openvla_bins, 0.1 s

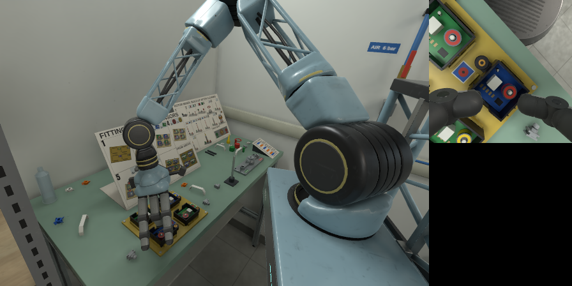R -157 231 659, 18 94 29, 11 27 -96, 34, tips 0 -30 158, 30 122 160, 0 28 160, -30 124 157. Base. Camera 584, 8 -90 -43

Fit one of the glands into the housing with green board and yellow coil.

119 131 120 129 138 139 57 128 128 128 128 128 127 128 128 128 128 128 128 128 128 128
